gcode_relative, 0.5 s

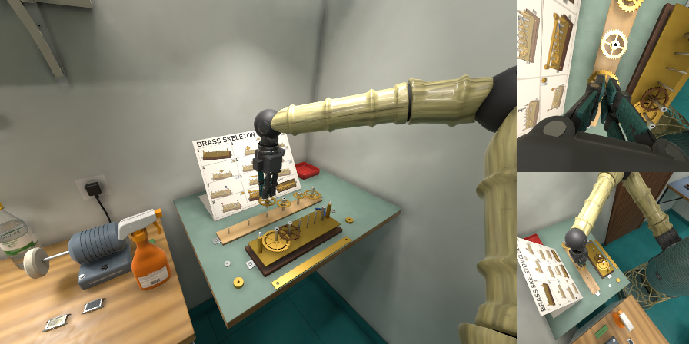R 694 -210 973, 0 0 -100, -96 -29 0, 6. Base. Camera 139 -25 1350, 86 -24 -46, -27 -96 0

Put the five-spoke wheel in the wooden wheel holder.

G91 G1 X-0.4 Y-0.2 Z-12.0 A0.0 B0.0 C0.0 S0.2
